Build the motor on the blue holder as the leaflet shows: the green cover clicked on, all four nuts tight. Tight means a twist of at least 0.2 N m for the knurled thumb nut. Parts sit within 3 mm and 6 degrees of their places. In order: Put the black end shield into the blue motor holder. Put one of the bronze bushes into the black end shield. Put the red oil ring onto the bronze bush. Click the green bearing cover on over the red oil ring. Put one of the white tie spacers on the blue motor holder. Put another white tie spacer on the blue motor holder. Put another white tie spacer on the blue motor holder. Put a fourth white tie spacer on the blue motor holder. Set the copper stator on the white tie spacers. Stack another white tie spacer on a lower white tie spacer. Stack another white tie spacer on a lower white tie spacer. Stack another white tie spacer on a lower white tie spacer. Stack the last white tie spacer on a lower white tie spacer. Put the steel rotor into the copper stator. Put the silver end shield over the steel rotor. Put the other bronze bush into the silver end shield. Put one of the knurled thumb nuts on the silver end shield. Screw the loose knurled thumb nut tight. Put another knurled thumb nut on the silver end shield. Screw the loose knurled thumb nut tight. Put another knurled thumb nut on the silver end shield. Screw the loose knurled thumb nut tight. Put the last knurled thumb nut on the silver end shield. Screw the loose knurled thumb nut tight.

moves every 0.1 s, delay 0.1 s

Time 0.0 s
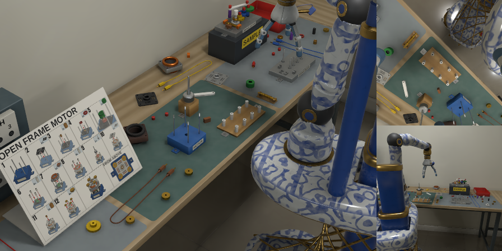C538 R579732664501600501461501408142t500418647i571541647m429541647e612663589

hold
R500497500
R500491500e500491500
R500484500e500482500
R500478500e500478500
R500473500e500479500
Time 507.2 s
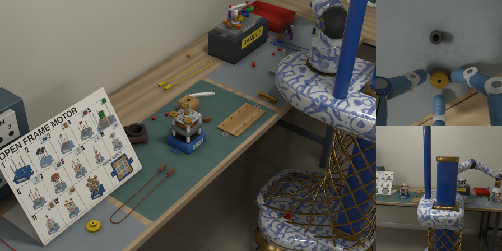C538 R661806828500600500527500596036t500474646i523513646m477513646e617707768

R500504500500500500500
hold
hold
Rt500503500i498499500m502499500
Rt500505500i496498500m504498500
Rm504498500
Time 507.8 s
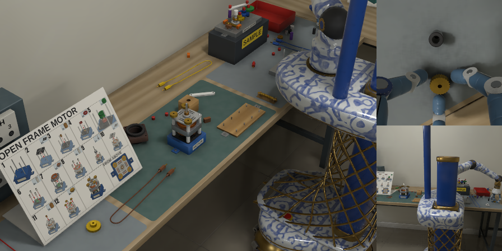C538 R661807828500600500527500596032t500476646i521512646m479512646e617708768

Rt500505500i496498500m504498500
Rt500505500i496498500m504498500
Rt500505500i496498500m504498500
Rt500505500i496498500m504498500
Rt500499500i496498500m500499500
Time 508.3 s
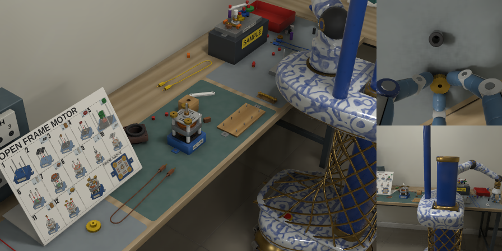C538 R661807828500600500527500596021t500483647i517510647m483510647e617708768

Rt500504498i495497497m506496497
Rt500509495i489493493m512493493
R500498500e498501500
R499486499t500509496i490494495e495494498
R497474497500498500500m511495495e492484495
R485469489500493500500
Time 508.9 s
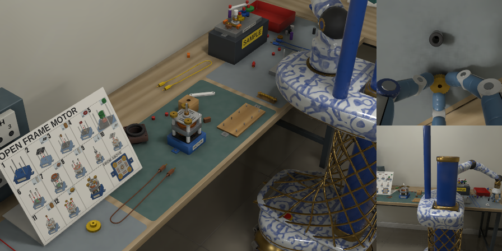C538 R661803828500600500527500596019t500483646i516509646m484509646e615705767

R472470480500487500500t500509496i488494494m511494495
R463475473500485500500t500510495i487493493m512493494
R460480469499484500500t500512495i485492492m514492493
R459484467499484500500t500512494i484491491m515491492e469469472
R459486465499484500500e471471470
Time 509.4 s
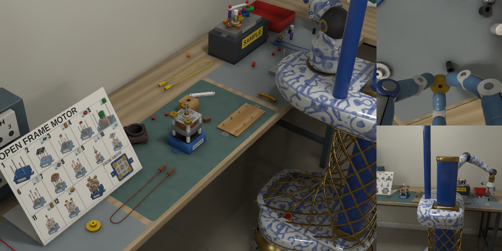C538 R643789815500600501501499600018t500484646i516509646m485509646e599685755

R460487462499484500500e474471467
R461488461499484500500
R462489460499483500500
R463490459498484500500
R465490458498484500500e488475462
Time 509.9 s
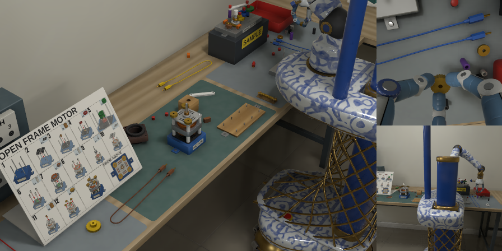C538 R622782794500600501471499596018t500484646i516509646m485509646e589669735

R466490457499484500500e491476460
R468490456499484500500e497476459
R469490454499484500500e502477458
R470491454499484500500e505478458
R470490455499484500500e508481460
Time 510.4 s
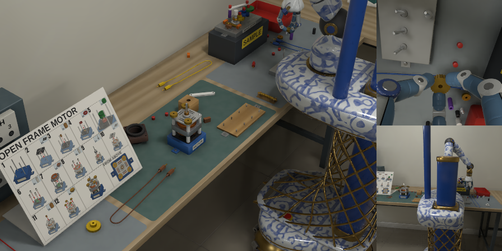C538 R606777773500600501446499584018t500484646i516509646m485509646e587658716

R465489459498483500500e509484461
R460489464499483500500t500511495i485490491m515493492e508488465
R457489468499484500500e506492469
R456489468499484500500
R458490466499484500500
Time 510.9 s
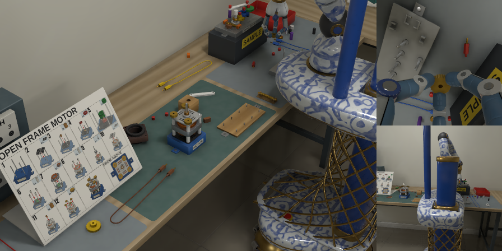C538 R583771750500600501421500562018t500484646i516508646m485509646e592649692

R461491464499484500500
R464491461499484500500
R467491458499484501500e511496479
R470492455499484501500e512496481
R473493453500484500500
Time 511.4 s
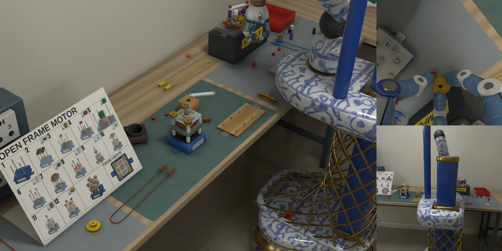C538 R564766731500600500407500538018t500484646i516508646m485509646e597646682

R477493452500484500500
R481493450499484500500i483492491m514492493
R482493449499484501500
R481494450499484501500
R475495452499484500500e496504482
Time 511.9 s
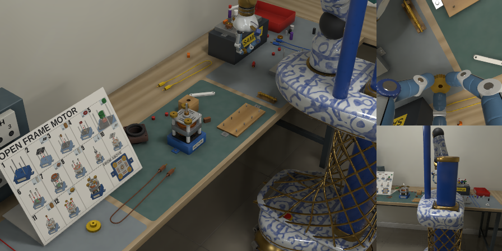C538 R550762701500600501400500505018t500484646i516509646m485509646e605644674

R468496457499485500500e486509477
R465496458499484500500e484510479
R466496458499484500500e484511480
R468497456499484501500e484512481
R469498454499484501500e485512481
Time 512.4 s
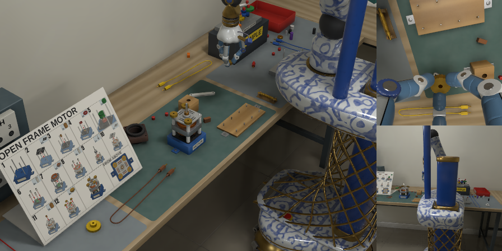C538 R533760677501600501403501475018t500484646i515509646m485509646e597650662

R472498454499484501500e486513481
R473498454499484501500
R475498452499484501500
R477499451499484500500
R479500450499484500500
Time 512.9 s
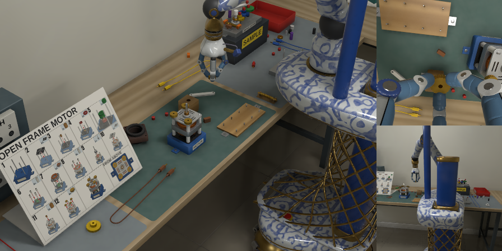C538 R519759650500600501415501447018t500484646i515509646m485509646e590658652

R481502450499484501500i484490491m515492492e487519480
R485512459499487501500
R490522469499491501500
R494528485499495501500
R498528496
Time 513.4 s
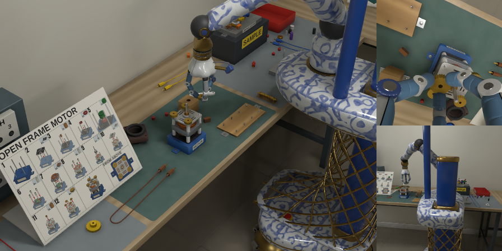C538 R511766628500600501430501428018t500484646i516509646m485509646e583669643

R500518501
R500506502
Rt500509496i486492493m512494494
Rt500507496i489493494m510495495
hold
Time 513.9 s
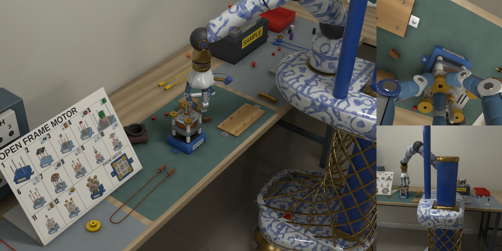C538 R510772628500600500431500428018t500484646i516509646m485509646e581670642

R499501501
R498503501t500508497i488494494
R498504501
R498504501
R499504501
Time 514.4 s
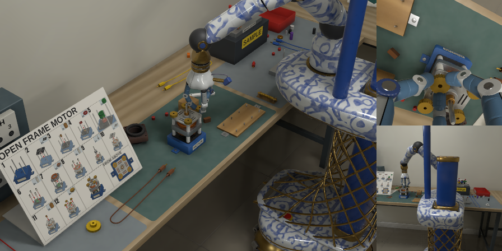C538 R510774629500600500431500428019t500484646i516509646m485509646e580671642

R500505500
R501505500
R500504500
R500504500
R500505500
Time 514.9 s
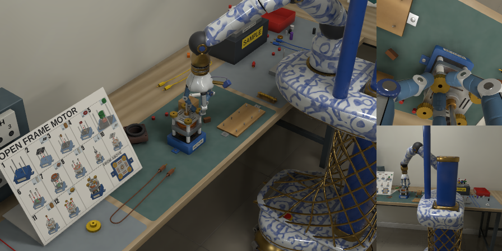C538 R510776629500600500431500428019t500484646i516509646m485509646e579672642

hold
R500500500t501510496i486493493m511494495
R500500501t501511495i485492492m512493494
Rt501511495
Rt501510495
Rt501510495
hold
Rt501511495i483491491m513492493
R500500501500514500500t501511495m514492493
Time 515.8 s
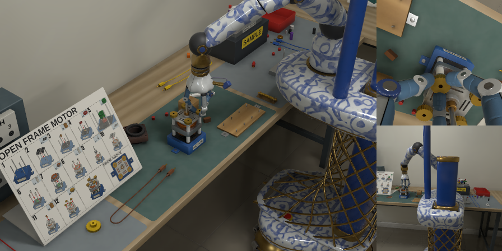C538 R510777629500600500431500428018t500484646i516509646m485509646e579672642

R500500501500532500500t501511495
R500501500500542500500t501511495
R500501500500545500500t501511495e506507486
R500501500500545500500
R500501500500545500500
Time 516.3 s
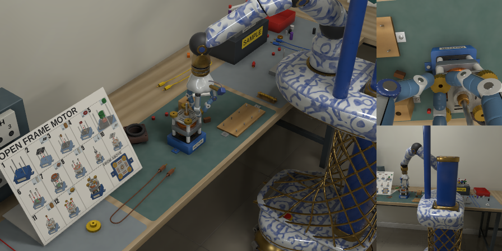C538 R510777629500600500401500485018t500484646i516508646m486509646e582675636

R500501500500545500500
R500501500500544500500
R500501500500532500500e504508490
R500501500500514500500
hold
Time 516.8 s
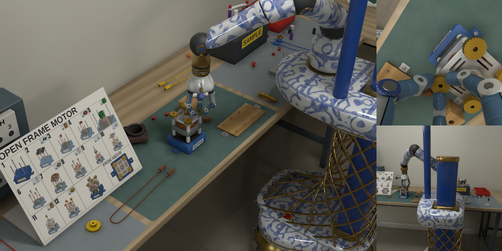C538 R510777628499600500415499552018t500484646i516508646m486509646e584678632

hold
Rt501508496i488495494m508495496
R500500500t500502499i497499499m502499499
Rt500499500i501500500m499500500
R500499500t500499500i501501500m499501500
Rt500498500i501501500m499501500
R499498500t500498500i502501500m498501500
R499492500t500498500
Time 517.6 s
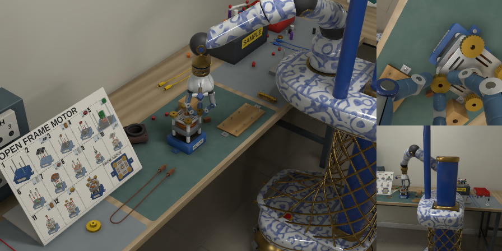C538 R510777628499600500415499553024t500481646i519510646m483510646e584678632

R499487500
R500491500t500498500i500501500
R500497501t500498500m499500500
hold
Rt500499500m499500500
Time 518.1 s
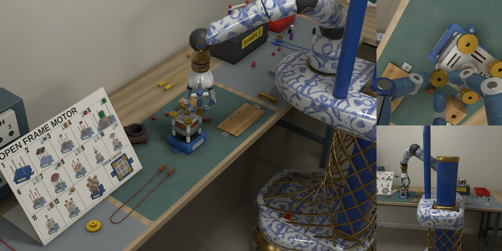C538 R510773629499600500415499553027t500478646i519511646m482511646e585676633

R500499500500497500500t500503500i498499500m502499500
R501499500500478504500t500505500i496498500m504498500
R502498500501459508500i496498500
R503498500502450510500t500505500i496498500m504498500
R502499500504448510500t500501500i499500500m501499500e509481513
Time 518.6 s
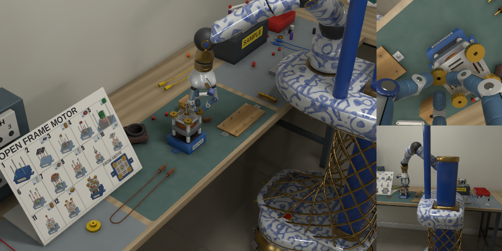C538 R510773628490599499401490503018t500483646i516509647m485509646e587670637

R501500501506448507500t500508497i490494495m510494495
R501499500507449503500t500501500i498499500m501499500
R500499500508449502500t500505498i493496497m506496497e495494513
R500500501508449501500t500511494i487493492m513492492
R500500501508449501500t500498501i502501502m497501502
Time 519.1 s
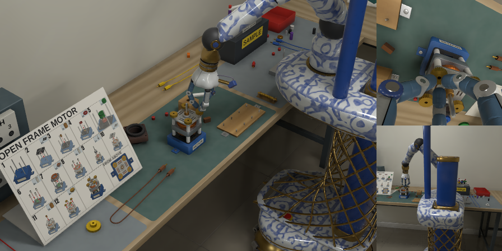C538 R510772628484599498436489424005t500489645i509505644m491505644e587665643

R500499500508449501500m494504504
R500499500508448501500e494497511
R500499500508449501500
R500500501508449501500
R500501501508449501500
